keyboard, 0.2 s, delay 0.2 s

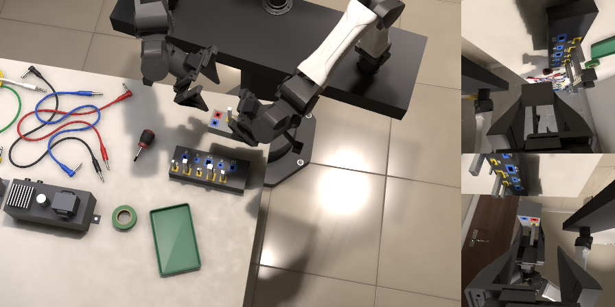R -55 1230 635, 78 55 -29, 33 3 94, 75. L 13 1309 583, -76 61 24, -31 -1 -95, 50. Camera 1461, 0 93 37, 100 0 0

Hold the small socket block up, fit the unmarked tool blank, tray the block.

R> a11 r2 w13 L> a22 r10 s34 q4 j1 x10
